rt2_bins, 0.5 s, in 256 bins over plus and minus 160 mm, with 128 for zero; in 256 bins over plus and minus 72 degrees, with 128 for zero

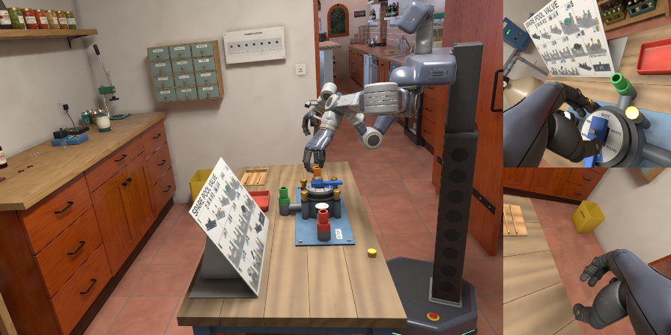R 516 -70 170, 0 0 -100, 86 -51 0, 35, tips 15 22 124, 24 72 126, 6 72 125, -9 40 66, -22 39 60. L 355 374 172, -2 1 -100, -43 -90 -1, 41, tips 15 -19 125, 24 -74 126, 7 -75 126, -10 -40 66, -21 -39 59. Base. Camera -44 1603 659, 45 -83 -34, -89 -44 -10

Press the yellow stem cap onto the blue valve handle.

0 128 128 128 128 128 128 163 128 128 128 128 128 128 128 128 128 128 128 128 128 128 128 137 121 137 127 127 71 145 128 128 128 128 128 128 128 128 128 128 128 128 128 128 128 128 128 128
